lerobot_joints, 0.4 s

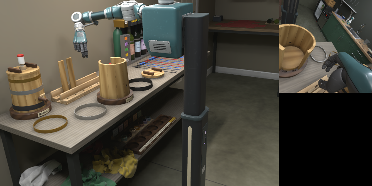R joints 93 16 -106 41 140 -93 -106, 612 -59 258, -3 0 -100, -62 78 2, 30, tips 15 24 125, 24 70 126, 6 69 125, -10 40 66, -21 39 59. Torso joints 844. Base. Camera -526 1222 676, 48 -79 -37, -86 -50 -4
{"j1.pos": 92.7, "j2.pos": 15.8, "j3.pos": -106.4, "j4.pos": 41.2, "j5.pos": 139.6, "j6.pos": -93.3, "j7.pos": -105.7, "grip.pos": 31, "thumb_x.pos": 15.4, "thumb_y.pos": 24.3, "thumb_z.pos": 124.7, "index_x.pos": 23.6, "index_y.pos": 69.6, "index_z.pos": 125.8, "middle_x.pos": 6.2, "middle_y.pos": 68.9, "middle_z.pos": 125.0, "ring_x.pos": -9.9, "ring_y.pos": 39.9, "ring_z.pos": 66.0, "little_x.pos": -21.4, "little_y.pos": 38.7, "little_z.pos": 59.4, "t1.pos": 843.6, "forward.pos": 0.0, "left.pos": 0.0, "turn_left.pos": 0.0}

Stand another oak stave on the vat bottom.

{"j1.pos": 92.8, "j2.pos": 22.6, "j3.pos": -104.4, "j4.pos": 49.0, "j5.pos": 138.8, "j6.pos": -74.6, "j7.pos": -82.1, "grip.pos": 31, "thumb_x.pos": 15.4, "thumb_y.pos": 23.9, "thumb_z.pos": 124.5, "index_x.pos": 23.6, "index_y.pos": 69.8, "index_z.pos": 125.8, "middle_x.pos": 6.2, "middle_y.pos": 69.0, "middle_z.pos": 125.1, "ring_x.pos": -10.0, "ring_y.pos": 39.8, "ring_z.pos": 66.1, "little_x.pos": -21.1, "little_y.pos": 38.8, "little_z.pos": 59.4, "t1.pos": 843.5, "forward.pos": 0.0, "left.pos": 0.0, "turn_left.pos": 0.0}
